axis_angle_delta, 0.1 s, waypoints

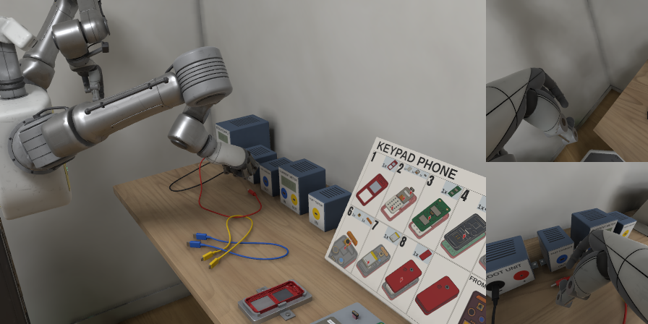R 593 -162 76, 36 39 -85, 72 -69 -1, 12, tips 16 31 122, 18 71 124, 7 47 80, -11 43 72. L 287 129 292, 5 -7 -100, -35 -93 4, 10, tips 17 -32 122, 18 -69 123, 7 -47 80, -11 -43 71. Base. Camera 4 -1395 670, 40 83 -38, 88 -46 -8

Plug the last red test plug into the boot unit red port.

right position: -0.2 -3.8 -2.5; rotation: 0.11 -0.16 0.98 9.2; thumb: 0.0 0.1 0.0; index: -0.1 -0.1 0.0; middle: 0.0 0.0 0.0; ring: 0.0 0.0 0.0
left position: 0.0 0.0 0.0; rotation: -0.38 -0.53 0.76 0.4; gripper: 1.1; thumb: 0.0 0.1 0.0; index: 0.0 0.0 0.0; middle: 0.0 0.0 0.0; ring: 0.0 0.0 0.0
base: 0.0 0.0 0.0
